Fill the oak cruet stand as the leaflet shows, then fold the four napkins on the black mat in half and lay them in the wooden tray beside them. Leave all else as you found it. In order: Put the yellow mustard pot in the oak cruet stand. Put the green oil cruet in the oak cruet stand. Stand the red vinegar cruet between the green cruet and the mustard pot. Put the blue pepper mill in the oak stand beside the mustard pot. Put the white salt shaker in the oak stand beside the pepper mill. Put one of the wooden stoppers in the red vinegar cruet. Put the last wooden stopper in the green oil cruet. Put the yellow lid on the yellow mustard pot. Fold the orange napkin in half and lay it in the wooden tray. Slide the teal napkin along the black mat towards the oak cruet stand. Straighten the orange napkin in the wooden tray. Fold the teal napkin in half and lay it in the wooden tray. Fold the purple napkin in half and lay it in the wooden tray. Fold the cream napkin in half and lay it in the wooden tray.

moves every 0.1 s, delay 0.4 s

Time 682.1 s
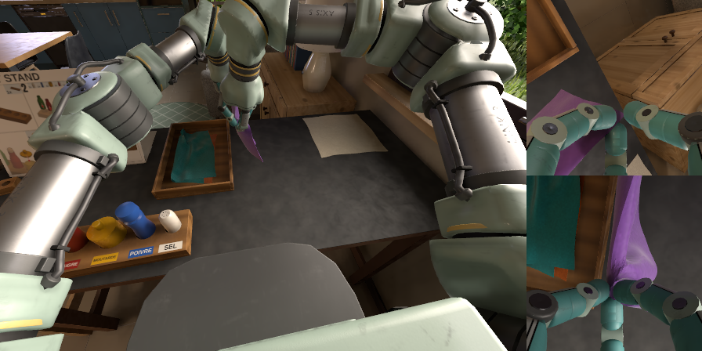C548 R482570362482595526596523484003t500487647i508503646m493502646e561518330 L471570414503581559477443579007t500517647i508497646m492497646e440536316 E490548

hold
hold
hold
hold
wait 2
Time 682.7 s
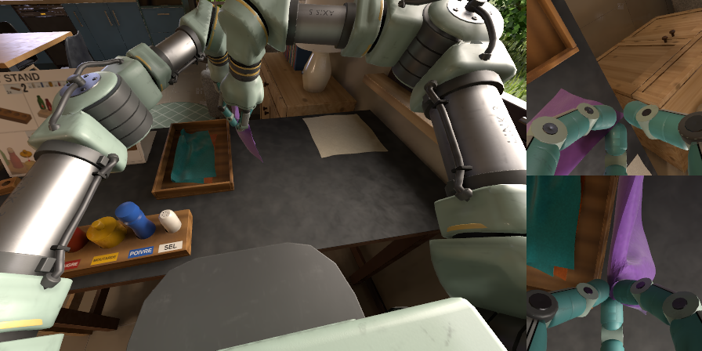C548 R482570362482595526596523484003t500487647i508503646m493502646e561518330 L471570414503581559477443579007t500517647i508497646m492497646e440536316 E490548

hold
hold
hold
hold
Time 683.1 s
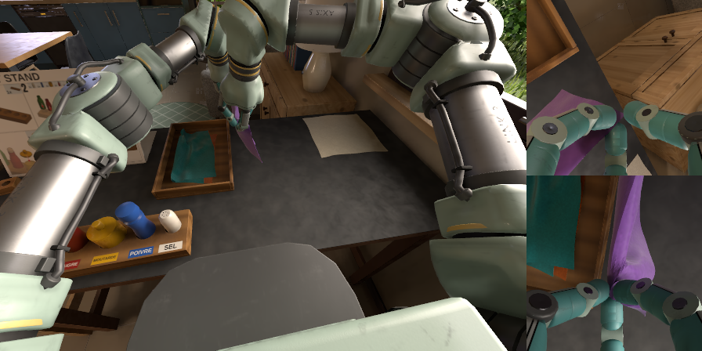C548 R482570362482595526596523484003t500487647i508503646m493502646e561518330 L471570414503581559477443579007t500517647i508497646m492497646e440536316 E490548

hold
hold
hold
hold
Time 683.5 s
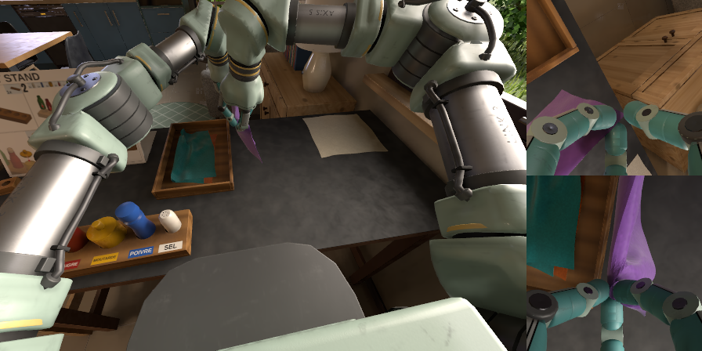C548 R482570362482595526596523484003t500487647i508503646m493502646e561518330 L471570414503581559477443579007t500517647i508497646m492497646e440536316 E490548

hold
hold
hold
hold
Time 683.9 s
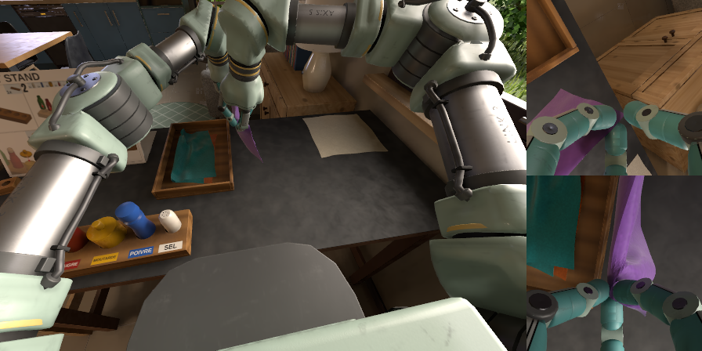C548 R482570362482595526596523484003t500487647i508503646m493502646e561518330 L471570414503581559477443579007t500517647i508497646m492497646e440536316 E490548

hold
hold
hold
hold
